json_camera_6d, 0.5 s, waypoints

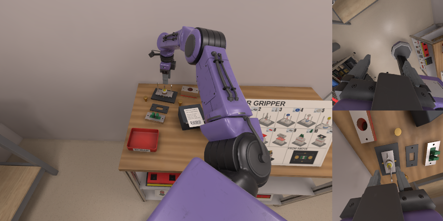R 4 -179 856, 0 65 76, -26 73 -63, 45. L -544 241 5, 0 65 76, 64 -58 50, 94. Base. Head -50 49. Camera 669, 0 -65 -76
{"right": {"position": [0.004, -0.179, 0.856], "rotation": [0.966, 0.197, -0.168, -0.259, 0.734, -0.628], "gripper": 0.045}, "left": {"position": [-0.544, 0.241, 0.005], "rotation": [-0.769, -0.486, 0.415, 0.639, -0.584, 0.500], "gripper": 0.094}, "base": [0.000, 0.000, 0.000], "head": [-0.878, 0.864]}

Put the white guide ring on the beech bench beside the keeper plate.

{"right": {"position": [-0.010, -0.127, 0.914], "rotation": [0.966, 0.197, -0.168, -0.259, 0.734, -0.628], "gripper": 0.045}, "left": {"position": [-0.544, 0.241, 0.005], "rotation": [-0.769, -0.486, 0.414, 0.639, -0.585, 0.500], "gripper": 0.094}, "base": [0.000, 0.000, 0.000], "head": [-0.875, 0.864]}
